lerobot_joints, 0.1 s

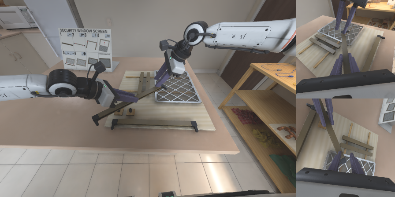R joints 112 36 -109 89 -70 57 -44, 578 -95 1011, 28 37 -88, 95 -1 30, 36. L joints 105 50 -111 119 -97 28 17, 489 33 986, 38 -66 -64, -85 -52 4, 23. Torso joints 344. Base. Head -5 45. Camera 151 -7 1315, 70 -6 -71, -9 -100 0
{"right_j1.pos": 112.1, "right_j2.pos": 35.5, "right_j3.pos": -109.2, "right_j4.pos": 88.9, "right_j5.pos": -70.2, "right_j6.pos": 57.0, "right_j7.pos": -44.1, "right_grip.pos": 28, "left_j1.pos": 105.2, "left_j2.pos": 49.9, "left_j3.pos": -111.0, "left_j4.pos": 119.2, "left_j5.pos": -97.0, "left_j6.pos": 28.0, "left_j7.pos": 17.3, "left_grip.pos": 18, "t1.pos": 344.0, "forward.pos": 0.0, "left.pos": 0.0, "turn_left.pos": 0.0, "pan.pos": -5.0, "tilt.pos": 45.0}

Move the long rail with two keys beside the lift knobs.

{"right_j1.pos": 110.8, "right_j2.pos": 29.4, "right_j3.pos": -108.3, "right_j4.pos": 80.6, "right_j5.pos": -67.8, "right_j6.pos": 62.7, "right_j7.pos": -61.4, "right_grip.pos": 28, "left_j1.pos": 103.9, "left_j2.pos": 48.6, "left_j3.pos": -110.2, "left_j4.pos": 116.2, "left_j5.pos": -89.6, "left_j6.pos": 27.0, "left_j7.pos": 9.1, "left_grip.pos": 0, "t1.pos": 344.5, "forward.pos": 0.0, "left.pos": 0.0, "turn_left.pos": 0.0, "pan.pos": -4.8, "tilt.pos": 45.0}
